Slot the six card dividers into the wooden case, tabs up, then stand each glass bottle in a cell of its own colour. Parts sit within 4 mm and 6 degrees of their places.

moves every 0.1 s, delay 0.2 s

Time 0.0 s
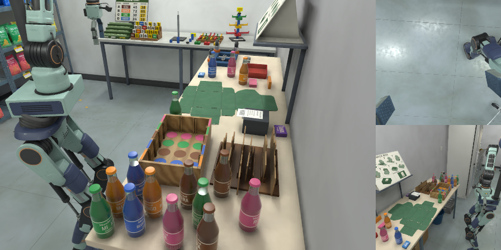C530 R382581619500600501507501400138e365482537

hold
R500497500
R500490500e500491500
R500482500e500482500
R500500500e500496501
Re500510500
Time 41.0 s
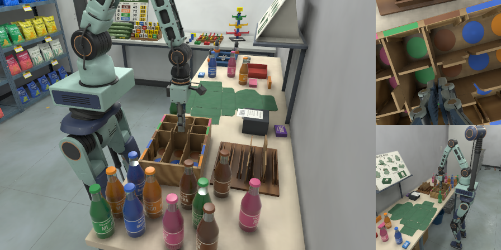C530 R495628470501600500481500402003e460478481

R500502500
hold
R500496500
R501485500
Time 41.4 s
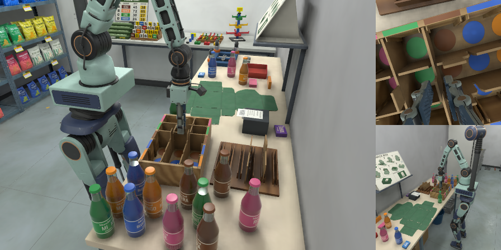C530 R495628470501600500481500402022e461478481

R506476498500497500500
R516476493500490500500
R524482489500485500500
R526489488500483500500
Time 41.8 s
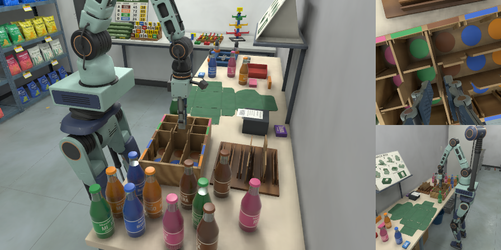C530 R497621469501600500485500401022e456475482

R525494488500482501500
R525498488500482500500
R526499488500482500500
R525499489500483500500
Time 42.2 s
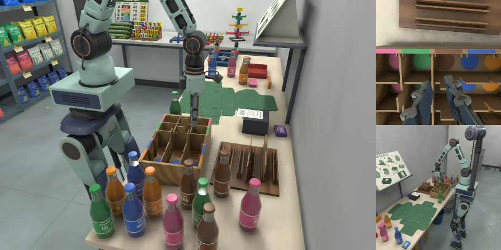C530 R508617464500600500512500401022e457476479

R525499489500483499500
R525499488500482499500
R525499488500482500500
R526499489500483500500
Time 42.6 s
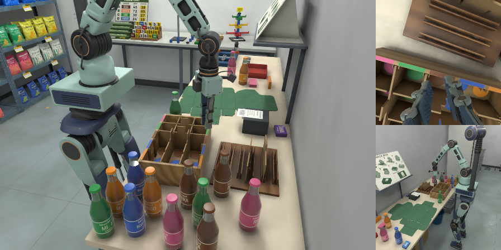C530 R519616459500600500538500407022e462480474

R526499489500483499500
R525499488499482499500
R524499488499482499500
R525499489500482500500
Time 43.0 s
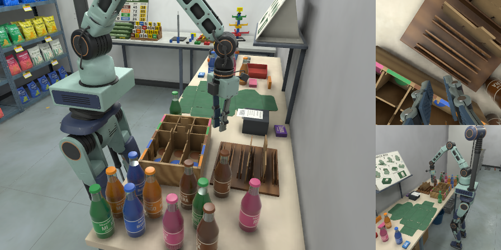C530 R531616453500600500561500421022e467486468

R525499488500483500500
R526499488500483499500
R525499489500483499500
R525499489500482499500
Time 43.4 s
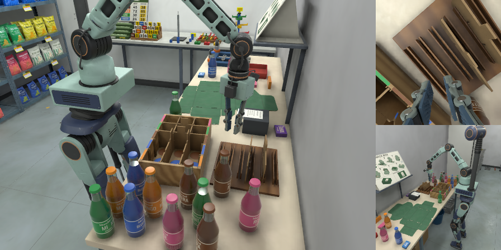C530 R540615449500600500578500438022e472492463

R524499489500483500500
R521499491500486500500
R516502493500490499500
R511505495499494499500
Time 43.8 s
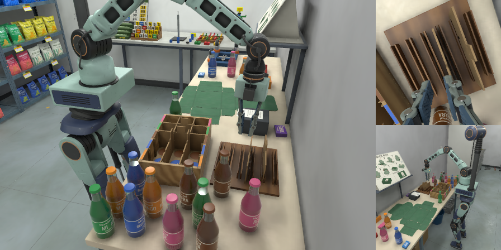C530 R552614443500600500593500463022e477500459

R506506497499497499500
R503504500500499500500
hold
R500500500
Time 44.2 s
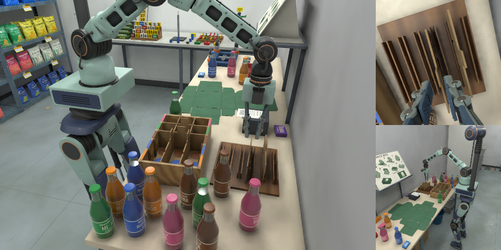C530 R556616441501600500596499471022e480505457

hold
R500503500
R500511500
R499519500
R500522500
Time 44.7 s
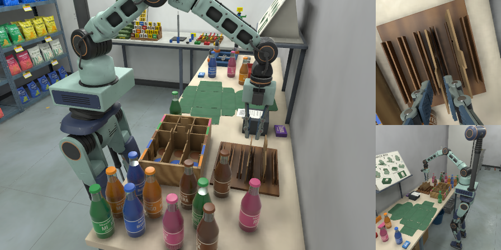C530 R557617441501600500596499471022e480506457

R500520500
R500515500
R500509500500500499478
R500504500
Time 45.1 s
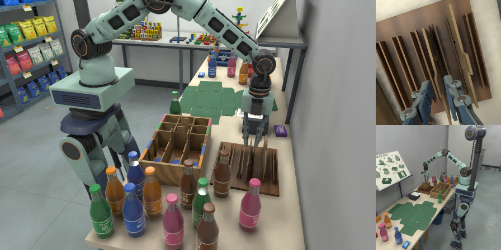C530 R557626441500600500596500471022e483510456

hold
hold
hold
hold
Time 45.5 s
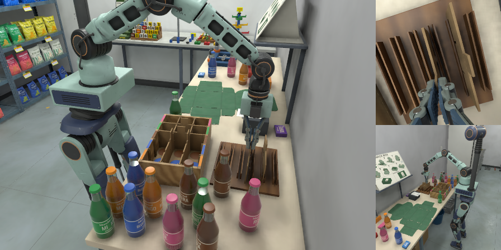C530 R557628441501600500596499471003e483511456

hold
R500487500
R500472500
R498457500500503500500
R497451501500507501500
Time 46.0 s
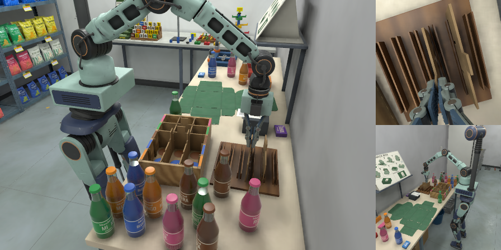C530 R557624441501600500596499471003e482510456

R494454502500512501500
R489462502500516500500
R483469503500519500500
R478473503501519501500
